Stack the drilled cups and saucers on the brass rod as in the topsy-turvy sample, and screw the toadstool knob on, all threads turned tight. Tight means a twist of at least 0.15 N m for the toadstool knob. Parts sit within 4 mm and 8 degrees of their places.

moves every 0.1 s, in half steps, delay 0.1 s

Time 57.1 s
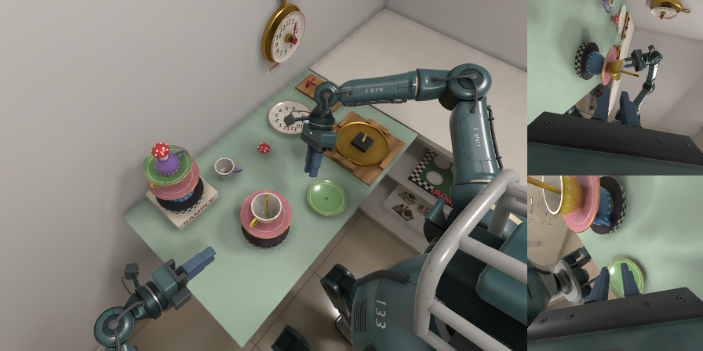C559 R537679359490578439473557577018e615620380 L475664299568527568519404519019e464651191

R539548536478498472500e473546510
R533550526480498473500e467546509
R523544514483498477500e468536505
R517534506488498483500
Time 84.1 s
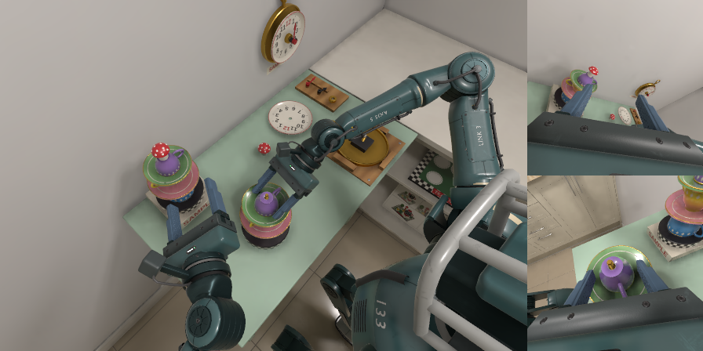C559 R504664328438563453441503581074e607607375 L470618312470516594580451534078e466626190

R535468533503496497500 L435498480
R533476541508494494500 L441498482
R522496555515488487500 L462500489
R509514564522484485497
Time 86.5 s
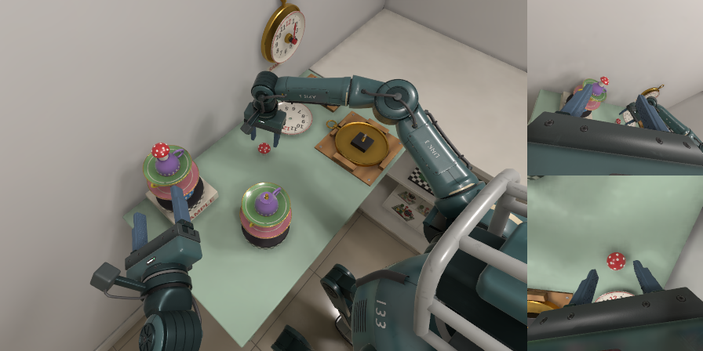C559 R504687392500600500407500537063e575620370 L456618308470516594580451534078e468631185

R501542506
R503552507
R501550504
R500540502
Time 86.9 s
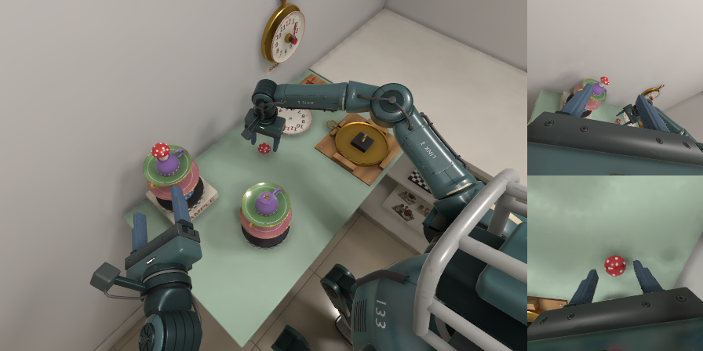C559 R504695393500600499407500537063e574624371 L456618308470516594580451534078e468631185

R500530500
R500516500
hold
hold
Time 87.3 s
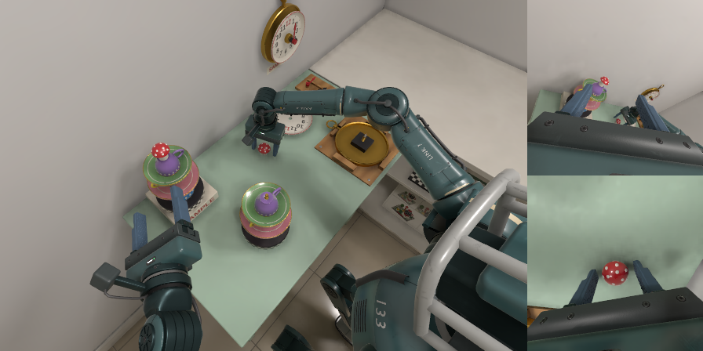C559 R504700393500600499407500537063e574627371 L456618308470516594580451534078e468631184

R500500500500500500460
R500500500500500500460
R500500500500500500460
R500500500500500500460
R500500500500500500460
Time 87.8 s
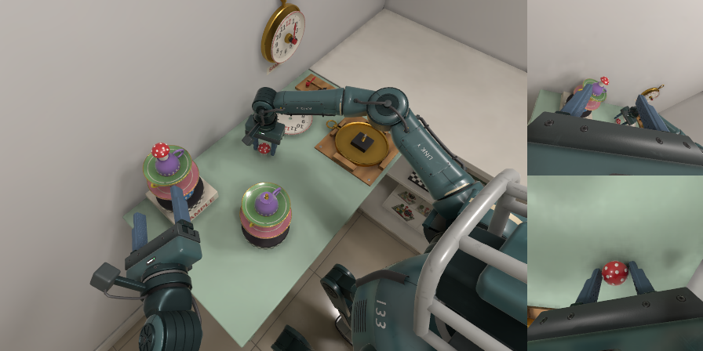C559 R504700393500600499407500537044e574627371 L456618308470516594580451534078e468631185

R500500500500500500490
R500500500500500500490
R500500500500500500490
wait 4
R500472500
R500440498500494500500
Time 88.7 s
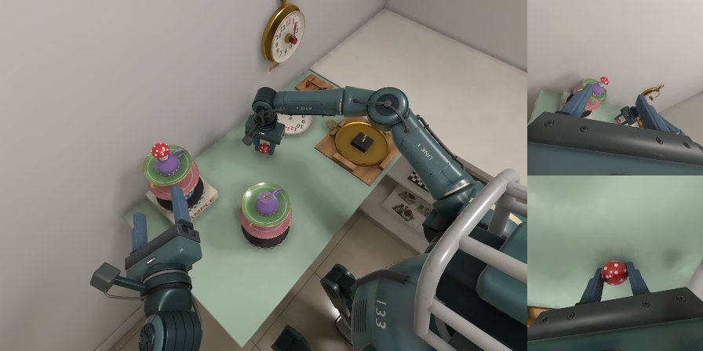C559 R504700393500600499407500537039e574627371 L456618308470516594580451534078e468631185

R500416490500482500500
R500408482500470500500
R502404466500464500500e513448489
R501408451500462500500e516446485
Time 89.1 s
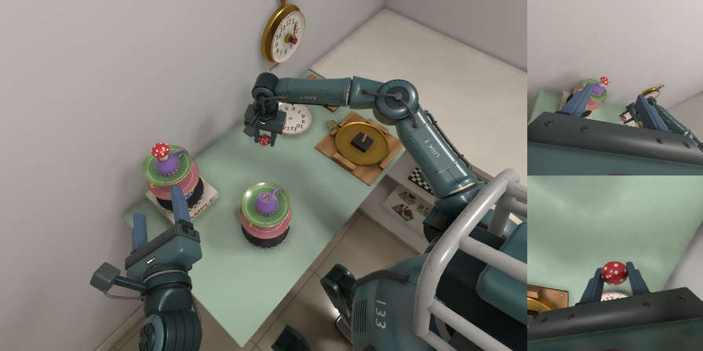C559 R504685392500600500403500525039e576620370 L456618308470516594580451534078e468631185

R501412436500460500500e514448485
R501418426498462500500e514452483
R501424416498462500500
R499432407500462500500
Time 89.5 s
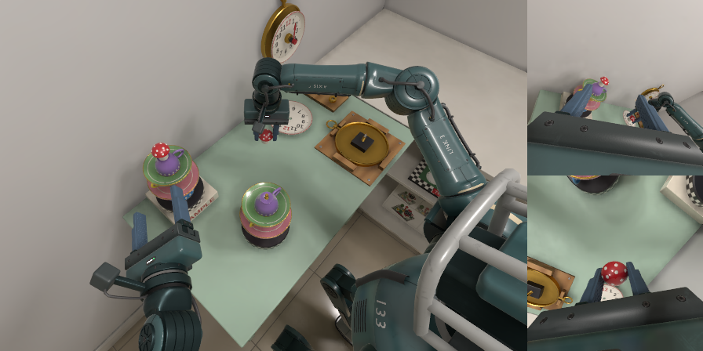C559 R505666379500600500400500497039e579609367 L456618308470516594580451534078e468630185

R500438403500462500500
R500446403500462500500
R500454403498462500500
R500462405498462500500
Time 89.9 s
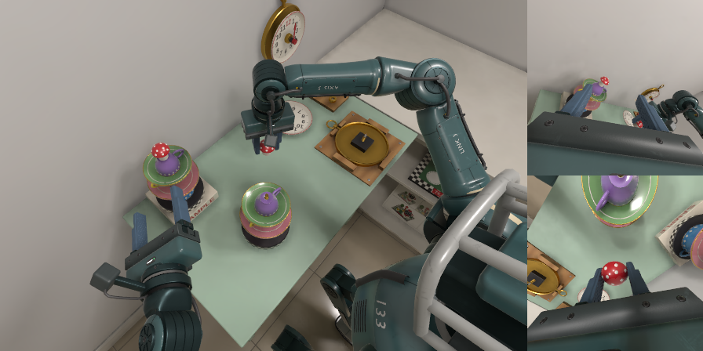C559 R505653359500600500405500469039e580601363 L456618308470516594580451534078e468631185

R500474416500464500500
R499482426500468500500e489482477
R499490442500472500500
R500496459498478500500
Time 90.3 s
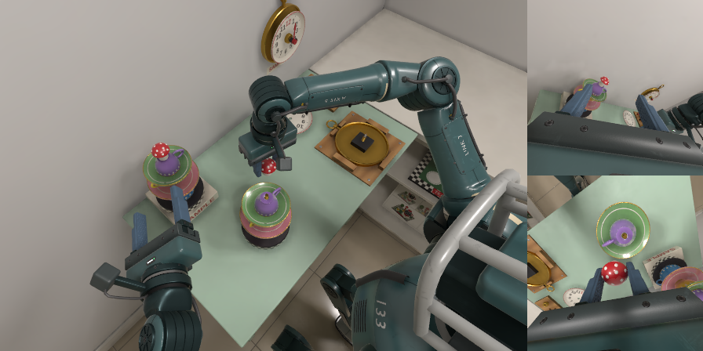C559 R505647340500600500416500445039e578597358 L456618308470516594580451534078e468631185

R499500479498488500500
hold
hold
R500500500
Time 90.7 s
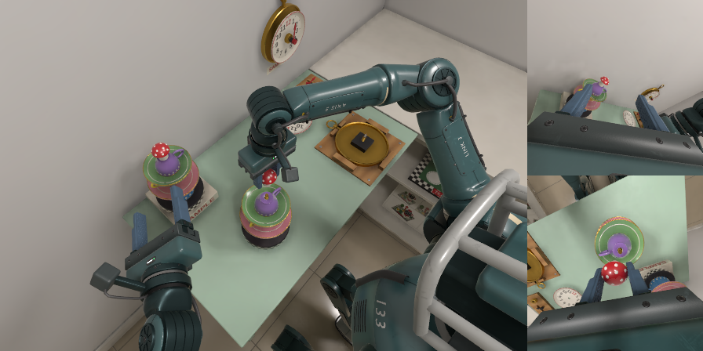C559 R505646335500600499423500437039e577596357 L456618308470516594580451534078e468631185

R500500498
R501506488
R499512477
R501516471
R500514473
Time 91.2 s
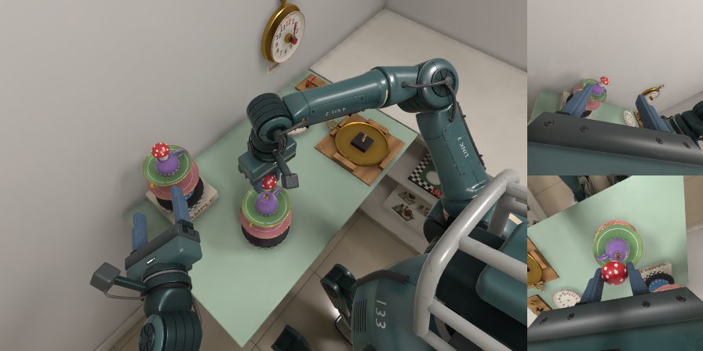C559 R505648332500600500423500437039e576596356 L456618308470516594580451534078e468631185

R500508484
hold
hold
hold
R500504502
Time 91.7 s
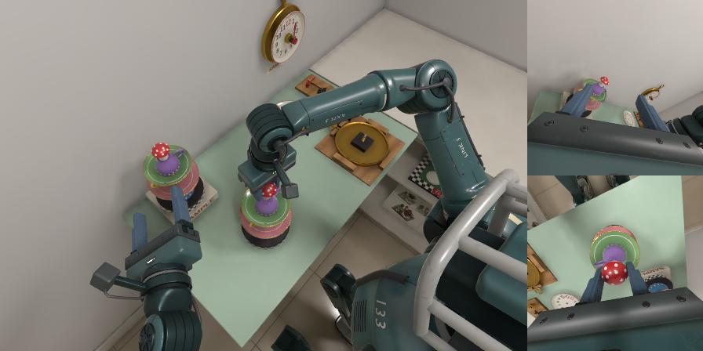C559 R505649329500600499423500437039e575596356 L456618308470516594580451534078e468631185

R500508502
R500510502
R500510502
R500512502
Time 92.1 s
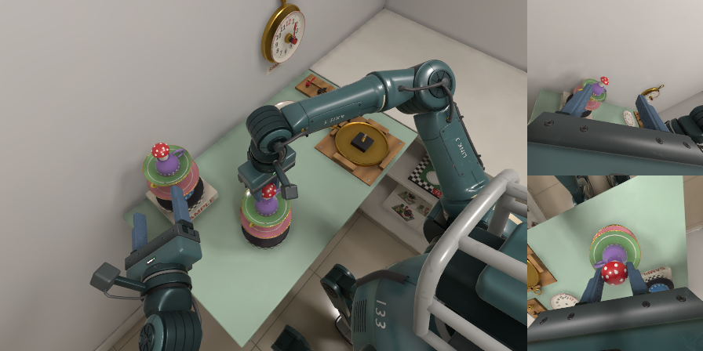C559 R505651329500600499423500437039e575597356 L456618308470516594580451534078e468631185

R500512500
R500512500
R500510500
R500512500
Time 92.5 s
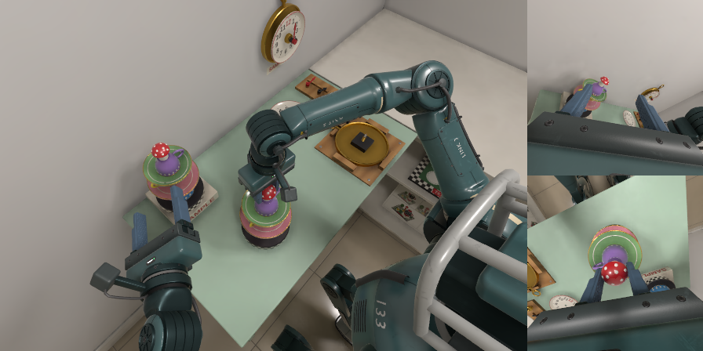C559 R505653329500600500423500437040e575598357 L456618308470516594580451534078e468631185

R500500500
hold
hold
hold
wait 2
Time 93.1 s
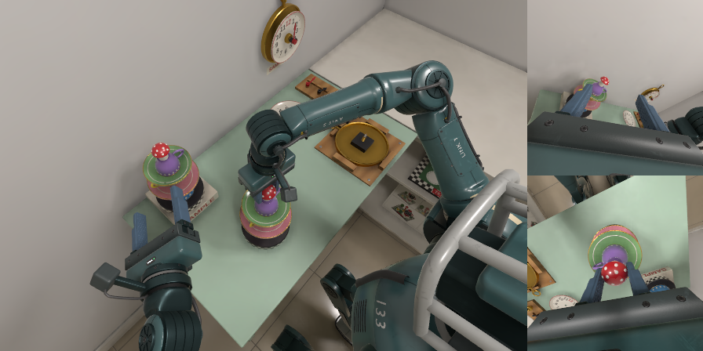C559 R505653329500600500423500437039e575598357 L456618308470516594580451534078e468631185

R500500500500544500507
R500500500500592500500
R500500500500612500500e509470478
R500500500500612500500
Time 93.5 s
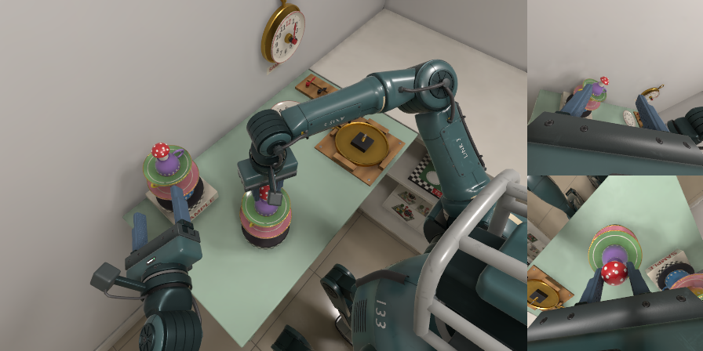C559 R505653329500600499403500475040e576596356 L456618308470516594580451534078e468631185

R500500500500612500500
R499500498500614500500e505470468
R499500498500614500500
R499500498500608500500
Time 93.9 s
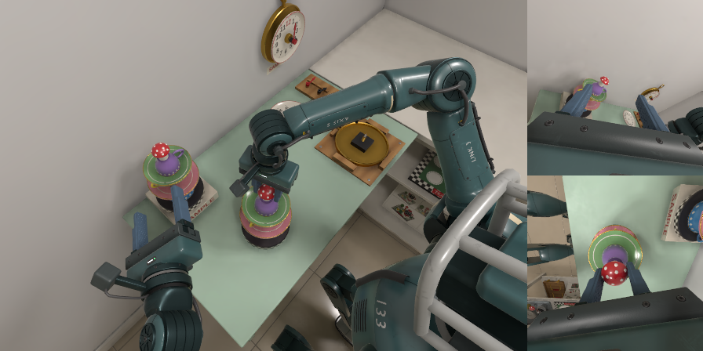C559 R505653329500600499416500554040e577590350 L456618308470516594580451534078e468631185

R496500499500582500500e501478471
R496500499500554500500
R496500499500540500500
R496500499500538500500
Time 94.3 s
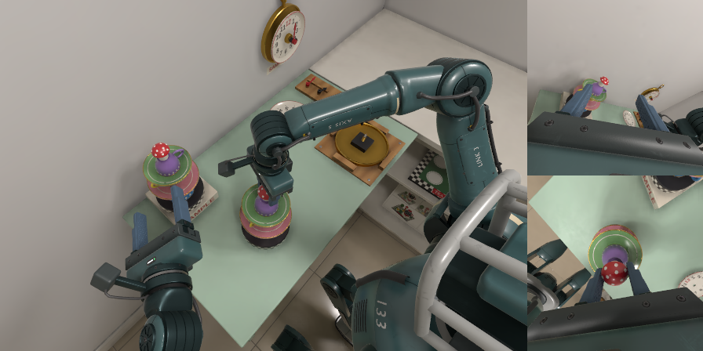C559 R506653329500600500457500590040e578585344 L456618308470516594580451534078e468631185

R496500499500538500500
R496500499498542500500
R496500499498568500500e498494489
R496500499500596500500e497500497
